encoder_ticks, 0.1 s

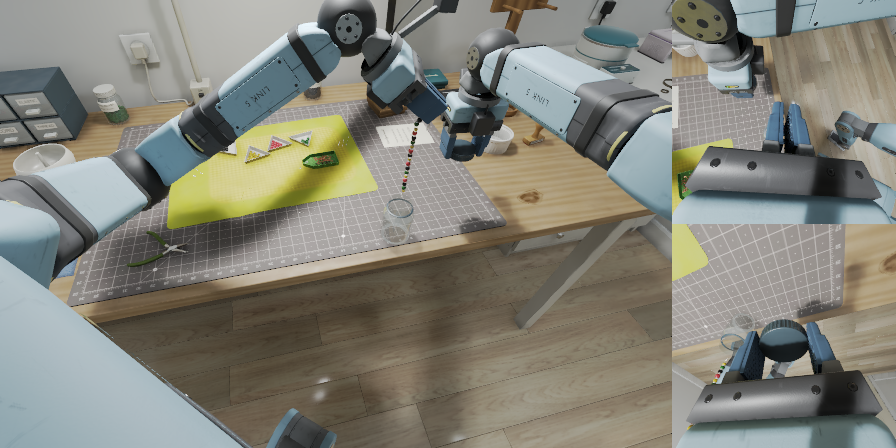R joints 84 -15 -90 33 -95 86 -171, 731 126 178, 0 0 -100, 62 -78 0, 53. L joints 49 38 -35 110 -104 73 -12, 613 170 306, 35 -68 -64, -89 -45 -1, 6. Torso joints 268. Camera 134 42 576, 56 35 -75, 53 -85 0
3002,1876,1026,2418,971,3024,105,53,2600,2482,1645,3302,862,2881,1907,6,268

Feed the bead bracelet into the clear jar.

3002,1876,1026,2418,971,3024,105,43,2600,2482,1645,3302,862,2881,1906,0,268
